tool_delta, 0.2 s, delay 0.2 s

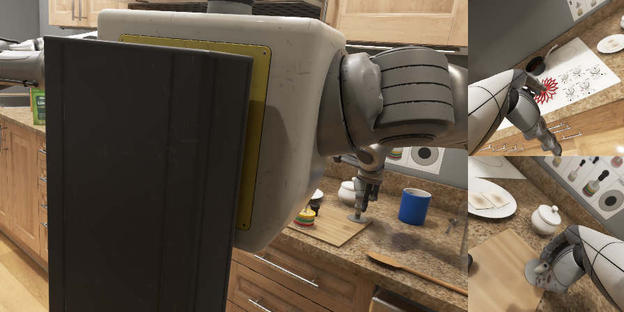R 412 386 1041, 0 100 0, 47 0 88, 32, tips 15 26 134, 26 74 135, 6 74 136, -11 44 71. L -223 148 1147, 0 100 0, -46 0 -89, 104, tips 9 10 133, 25 -112 135, 6 -113 135, -11 -113 131. Base. Camera 424, 3 25 97, 99 -10 0

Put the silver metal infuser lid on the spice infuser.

R500500500500500500486t501507500i500492500m500492500r500500500 L500500500 B500500500
